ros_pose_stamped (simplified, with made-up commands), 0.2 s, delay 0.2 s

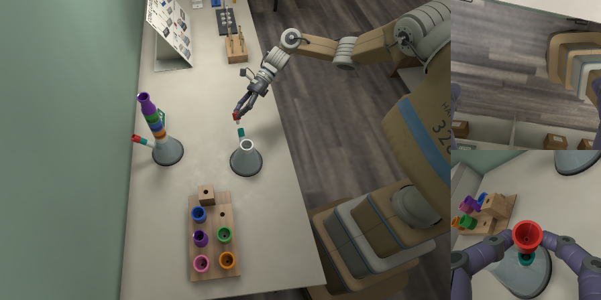R 383 -490 153, 79 40 -46, 2 -77 -64, 20, tips 0 -17 145, 0 19 146. L 335 462 528, 0 0 -100, 0 -100 0, 126, tips 0 75 146, 0 -74 147. Base. Camera 595 71 888, -14 -51 -85, -94 34 -5
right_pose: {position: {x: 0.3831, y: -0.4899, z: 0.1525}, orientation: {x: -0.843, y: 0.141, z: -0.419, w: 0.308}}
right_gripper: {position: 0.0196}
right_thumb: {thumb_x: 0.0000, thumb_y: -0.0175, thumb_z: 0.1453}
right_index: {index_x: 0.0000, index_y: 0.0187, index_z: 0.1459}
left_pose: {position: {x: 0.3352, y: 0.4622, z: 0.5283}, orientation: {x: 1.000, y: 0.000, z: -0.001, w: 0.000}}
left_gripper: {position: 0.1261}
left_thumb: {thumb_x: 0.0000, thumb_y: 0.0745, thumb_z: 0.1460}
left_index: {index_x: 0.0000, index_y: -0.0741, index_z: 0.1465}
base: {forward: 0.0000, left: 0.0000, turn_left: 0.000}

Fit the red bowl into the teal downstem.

right_pose: {position: {x: 0.3804, y: -0.4905, z: 0.1479}, orientation: {x: -0.843, y: 0.140, z: -0.419, w: 0.307}}
right_gripper: {position: 0.0049}
right_thumb: {thumb_x: 0.0000, thumb_y: 0.0010, thumb_z: 0.1374}
right_index: {index_x: 0.0000, index_y: -0.0080, index_z: 0.1337}
left_pose: {position: {x: 0.3354, y: 0.4631, z: 0.5280}, orientation: {x: 1.000, y: 0.000, z: -0.001, w: 0.000}}
base: {forward: 0.0000, left: -0.0001, turn_left: 0.000}
